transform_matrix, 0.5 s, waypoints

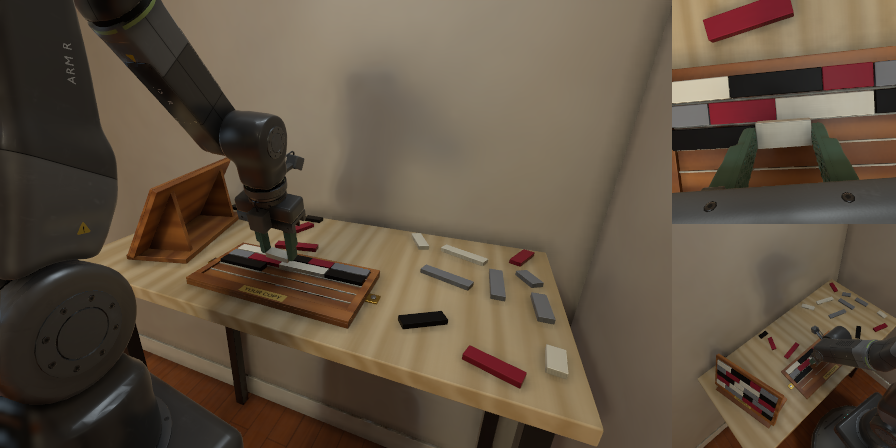R 422 24 61, 27 12 -96, 13 -99 -8, 48. Base. Camera -20 -364 342, 80 47 -37, 51 -86 0
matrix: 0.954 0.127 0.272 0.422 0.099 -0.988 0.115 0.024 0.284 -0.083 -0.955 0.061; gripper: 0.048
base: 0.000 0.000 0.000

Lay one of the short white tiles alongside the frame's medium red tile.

matrix: 0.953 0.127 0.277 0.417 0.095 -0.988 0.125 0.029 0.289 -0.093 -0.953 0.050; gripper: 0.039
